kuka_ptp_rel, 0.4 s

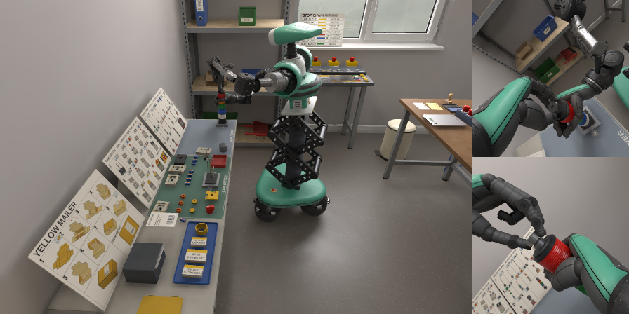R joints 68 12 -96 102 145 67 4, 491 203 190, 44 90 -2, 90 -44 3, 0, tips 15 38 120, 21 51 122, 4 44 120, -12 46 119, -28 59 108. L joints 119 63 -100 107 123 -66 -40, 469 164 261, 0 0 -100, -20 98 0, 15, tips 10 -34 124, 24 -66 126, 6 -61 125, -10 -41 63, -21 -40 57. Torso joints 217. Base. Camera -272 1862 942, 30 -78 -55, -94 -35 -1

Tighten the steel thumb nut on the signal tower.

R: PTP_REL {A1 -4.14, A2 -4.46, A3 2.76, A4 -3.01, A5 -2.07, A6 8.10, A7 -3.18}
L: PTP_REL {A1 -0.28, A2 -2.73, A3 -0.43, A4 -4.10, A5 4.84, A6 -4.27, A7 -10.69}
L: GRIP(0.0)
L: SET_thumb({thumb_x -1.8, thumb_y -4.9, thumb_z -1.1})
L: SET_middle({middle_x -0.1, middle_y 1.0, middle_z -0.5})
L: SET_ring({ring_x 0.1, ring_y 0.0, ring_z -2.1})
L: SET_little({little_x -0.1, little_y 0.0, little_z -1.6})
